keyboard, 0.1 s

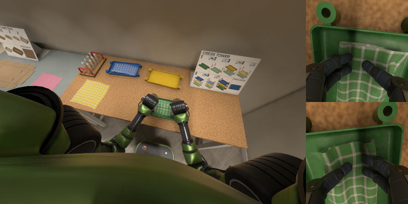R 162 752 305, 0 100 -1, -24 -1 -97, 15, tips 0 -17 146, 12 16 147, -12 15 146. L -1 752 344, 0 100 -1, 22 1 98, 16, tips 0 17 146, 12 -16 147, -12 -15 147. Base. Camera 775, 0 89 46, 100 0 0

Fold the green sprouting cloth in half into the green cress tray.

R> a1 s2 L> a1 s2
